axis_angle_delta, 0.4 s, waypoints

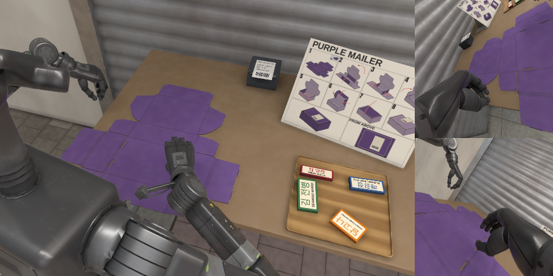R 385 -47 890, 44 39 -81, 67 46 58, 30, tips 15 24 124, 21 69 125, 4 69 125, -12 70 122, -28 72 109. L 504 318 887, 3 -1 -100, -68 73 -3, 1, tips 15 -39 125, 21 -57 125, 4 -53 125, -12 -53 122, -28 -54 110. Base. Camera -127 -415 1651, 61 30 -74, 45 -89 1

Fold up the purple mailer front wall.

right position: -6.3 -2.9 -1.6; rotation: 0.50 -0.61 0.61 15.2; gripper: 3.0; thumb: 0.0 0.0 0.0; index: 0.0 0.0 0.0; middle: 0.0 -0.1 0.0; ring: 0.0 0.0 0.0; little: 0.0 0.0 0.0
left position: 5.3 -3.3 -0.6; rotation: 0.12 0.08 -0.99 13.8; gripper: 0.0; thumb: 0.0 -1.0 -0.3; index: 0.0 0.6 -0.1; middle: 0.0 0.4 -0.1; ring: 0.0 0.2 0.0; little: 0.0 0.0 0.0
base: 0.0 0.0 0.0
